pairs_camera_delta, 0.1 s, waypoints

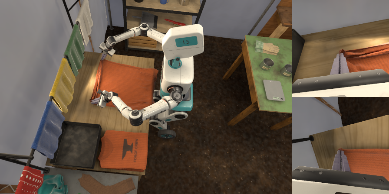R -394 -354 1778, -45 37 81, 81 55 20, 2. L -436 42 1604, -75 19 64, 16 -88 44, 3. Base. Camera 2304, 6 -45 -89

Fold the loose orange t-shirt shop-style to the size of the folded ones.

R: position x=-16 y=+8 z=-1 rotation rx=+0.0 ry=+0.2 rz=-0.5 grip=-2 | L: position x=-14 y=+4 z=-10 rotation rx=-0.4 ry=+0.1 rz=-0.4 grip=-3 | base forward=+0 left=+0 turn_left=+0.0
